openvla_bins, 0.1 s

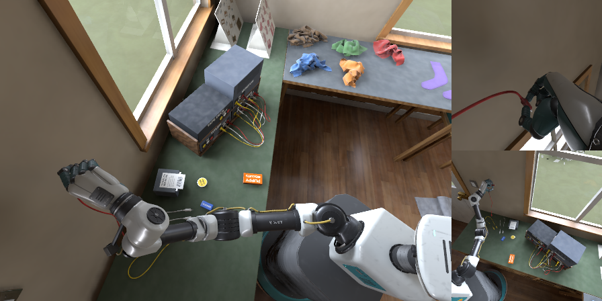R -352 42 507, -60 -52 60, -49 -36 -80, 2, tips 17 34 106, 18 57 108, 6 45 62, -10 43 56, -22 42 51. Base. Camera 1054, 3 -48 -88

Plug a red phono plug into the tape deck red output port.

131 133 114 128 125 126 0 127 130 127 128 126 127 128 128 128 128 128 128 128 128 128 128 128 128
